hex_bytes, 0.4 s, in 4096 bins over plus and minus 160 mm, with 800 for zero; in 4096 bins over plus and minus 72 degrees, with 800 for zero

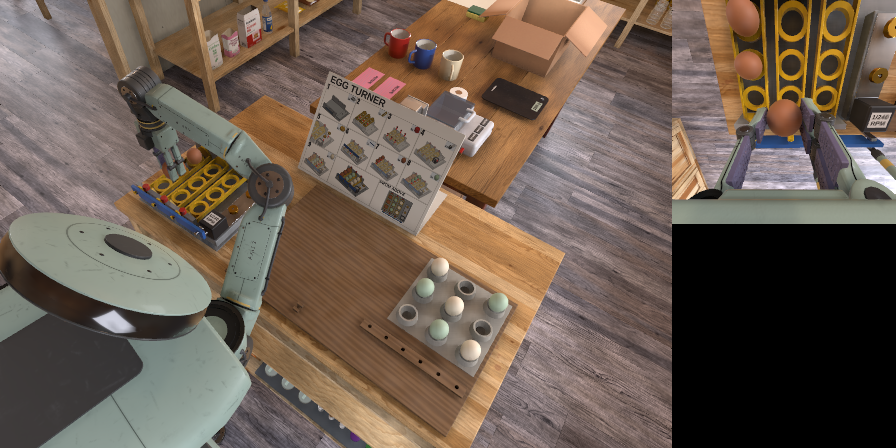R -399 848 812, 0 100 -1, 82 -1 -57, 40. Base. Camera 985, 3 80 60, 100 -4 0

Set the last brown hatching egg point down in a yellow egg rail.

7A45AF9FC800800800AF5800800800
